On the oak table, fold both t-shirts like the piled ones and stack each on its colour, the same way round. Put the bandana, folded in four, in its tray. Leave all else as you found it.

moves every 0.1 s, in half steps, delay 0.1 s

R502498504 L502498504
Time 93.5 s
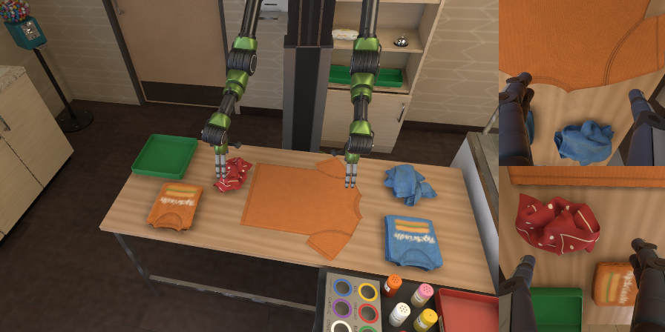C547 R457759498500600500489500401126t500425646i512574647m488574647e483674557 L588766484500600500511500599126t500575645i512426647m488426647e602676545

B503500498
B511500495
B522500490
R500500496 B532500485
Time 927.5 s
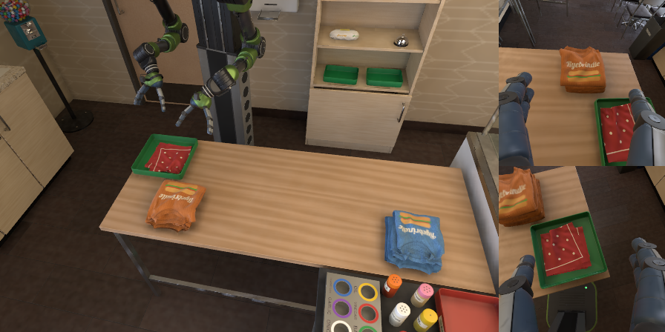C547 R370730569474581447408497540126t500425646i512574647m488574647e392699687 L428725519470561426406495533126t500575645i512426647m488426647e494698634

done
